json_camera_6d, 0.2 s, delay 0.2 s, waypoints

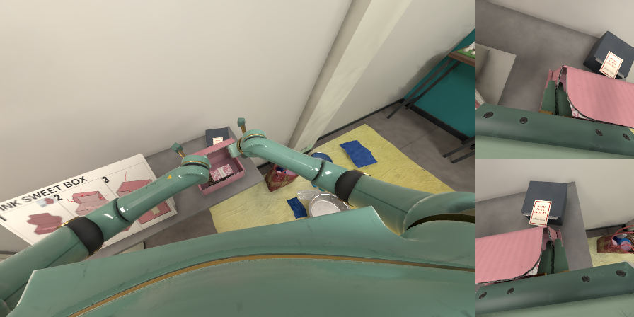R -12 -49 691, -31 -2 95, 86 -44 27, 2. L -181 31 638, -30 -1 95, 86 -43 27, 2. Base. Head -10 58. Camera 1530, 1 -54 -84
{"right": {"position": [-0.012, -0.049, 0.691], "rotation": [-0.410, -0.900, -0.151, 0.857, -0.436, 0.275], "gripper": 0.002}, "left": {"position": [-0.181, 0.031, 0.638], "rotation": [-0.408, -0.903, -0.136, 0.861, -0.430, 0.270], "gripper": 0.002}, "base": [0.000, 0.000, 0.000], "head": [-0.174, 1.011]}

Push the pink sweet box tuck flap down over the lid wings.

{"right": {"position": [-0.016, -0.028, 0.691], "rotation": [-0.315, -0.903, -0.293, 0.878, -0.394, 0.271], "gripper": 0.000}, "left": {"position": [-0.178, 0.050, 0.639], "rotation": [-0.381, -0.874, -0.303, 0.847, -0.461, 0.265], "gripper": 0.000}, "base": [0.000, 0.000, 0.000], "head": [-0.173, 1.011]}
